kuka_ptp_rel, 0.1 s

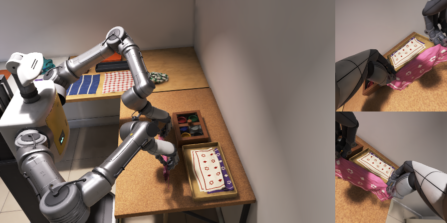R joints 84 80 -68 114 -107 70 -121, 587 -258 950, 2 1 -100, 100 -1 2, 0, tips 18 46 132, 25 61 134, 6 62 134, -11 59 131. L joints 117 32 -94 94 -100 70 -90, 587 -84 951, 1 1 -100, -100 2 -1, 0, tips 18 -47 133, 25 -60 135, 6 -58 134, -11 -54 131. Torso joints 575. Base. Camera 543 -986 1805, 6 78 -63, 99 -11 -4

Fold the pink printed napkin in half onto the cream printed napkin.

R: PTP_REL {A1 -0.34, A2 0.57, A3 0.03, A4 -0.28, A5 0.25, A6 -0.51, A7 -0.81}
L: PTP_REL {A1 0.01, A2 -0.69, A3 0.13, A4 -0.77, A5 0.10, A6 0.10, A7 -0.10}
